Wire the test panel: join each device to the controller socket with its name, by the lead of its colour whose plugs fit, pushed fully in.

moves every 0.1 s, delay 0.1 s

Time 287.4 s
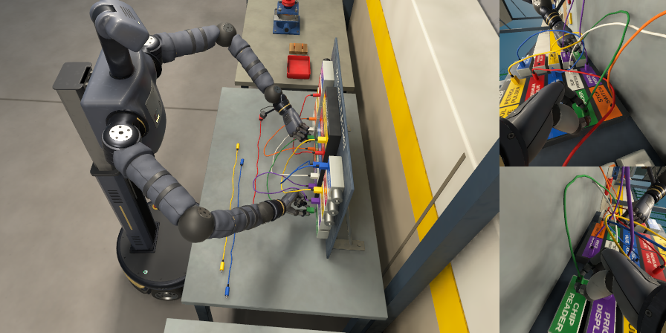C552 R554795435585552491508503600006t515532624i515561626m507545563r490543556l478542551e466717374 L560779511581557492509502600005t515467624i516439625m506455562r490457556l478458551e476713590

R503500503t502514496i502486496 L501500496
R502501498t502515496i502485495 L502501502
R502500496t501517495i502482494m500500499
R503499500t501519494i502481493 L503500501
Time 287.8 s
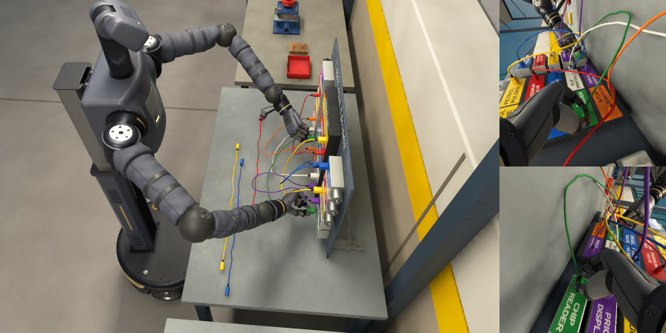C552 R554796435585552491508503600005t516533624i516561626m507545563r490543556l478542551e467717374 L560779511581557492509502600005t515467624i516439625m506455562r490457556l478458551e476713590

R505499502i503480493 L504500497
R506500500 L505500498
R506500498 L505500501
R507499498 L506500502
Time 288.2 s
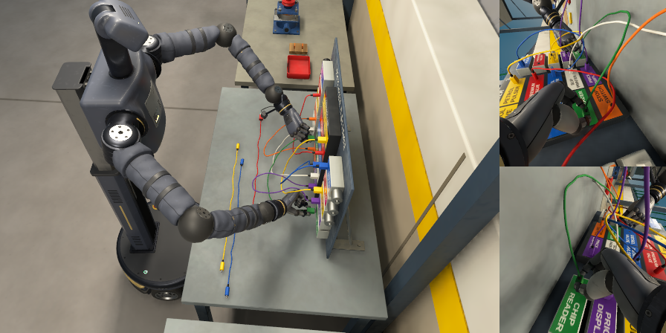C552 R554796436585553492508503600005t516533625i515561626m507545562r490543556l478542551e467718375 L561779511581557492508502600005t516467624i516439625m506455562r490457556l478458551e477713589

R507499498 L507501502
hold
hold
R508500497t501523492i504477491m499500501 L508501501t501480493i503521491m500500501
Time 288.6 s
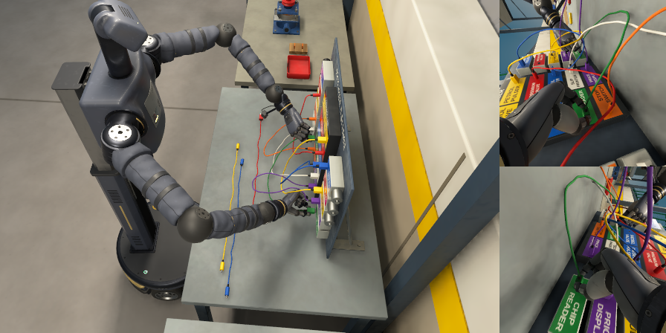C552 R554796435585553492508503600005t516533625i515561626m507545562r490543556l478542551e467718375 L561779511581558492509502600005t516467624i516439625m506455562r490457556l478458551e477713589

R510500496t503534484i507467483 L509501502t503469486i506531484
R511500496t503536482i507465481 L511501502t503467484i507533482
R511500496i508464481 L512501502t503466484i507533483
Rt503536483i507464481
